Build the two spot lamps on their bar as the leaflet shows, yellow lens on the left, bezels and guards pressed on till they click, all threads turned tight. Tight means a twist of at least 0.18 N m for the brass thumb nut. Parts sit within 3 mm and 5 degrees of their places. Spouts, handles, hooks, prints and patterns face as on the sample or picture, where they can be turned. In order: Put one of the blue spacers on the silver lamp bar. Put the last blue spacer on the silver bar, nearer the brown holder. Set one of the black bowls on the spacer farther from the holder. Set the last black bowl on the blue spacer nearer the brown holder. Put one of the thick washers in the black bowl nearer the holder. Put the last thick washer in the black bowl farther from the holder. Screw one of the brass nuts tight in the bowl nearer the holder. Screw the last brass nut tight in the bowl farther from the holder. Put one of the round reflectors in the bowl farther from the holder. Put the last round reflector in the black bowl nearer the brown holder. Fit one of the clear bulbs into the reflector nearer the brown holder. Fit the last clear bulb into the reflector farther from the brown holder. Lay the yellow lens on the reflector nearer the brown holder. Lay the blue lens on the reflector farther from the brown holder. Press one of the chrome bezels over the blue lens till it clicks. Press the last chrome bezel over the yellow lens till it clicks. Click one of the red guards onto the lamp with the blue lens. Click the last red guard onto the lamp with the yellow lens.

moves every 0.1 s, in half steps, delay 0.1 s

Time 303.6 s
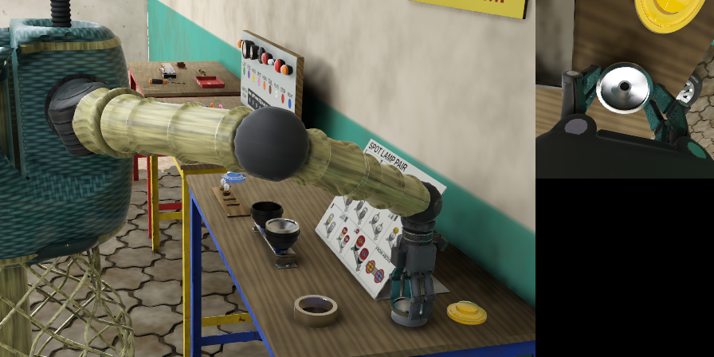C518 R587676585500600500526500403082e508570508

R480406530
R463404553
R448416575e502472508
R436436590e512474518
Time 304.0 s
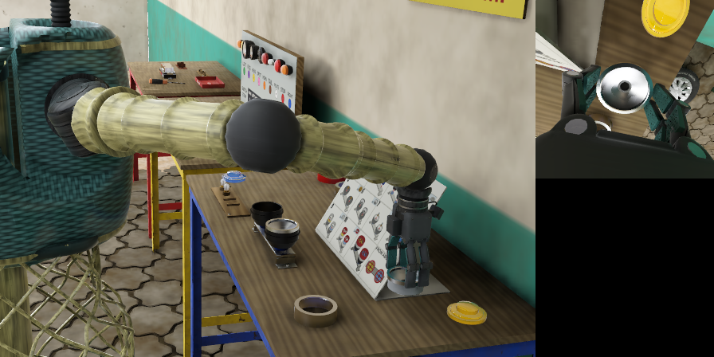C518 R583659591500600500526500403082e505565506

R431452598e520470528
R427462604e528470537
R426470605e531468544
R426476605e535468551
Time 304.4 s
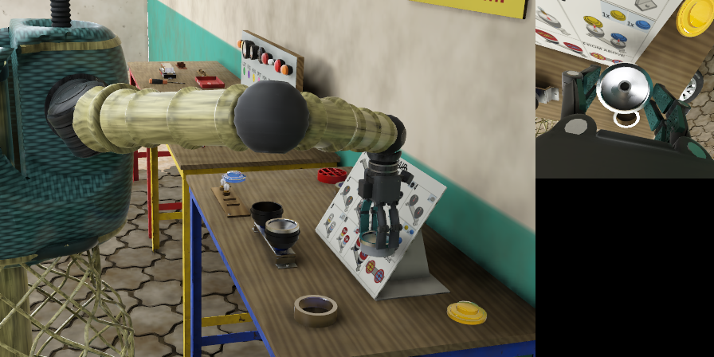C518 R569647612500600500526499403082e509559512

R427480607e540468560
R425490608e543466570
R423496609e544468576
R423502609e546474582
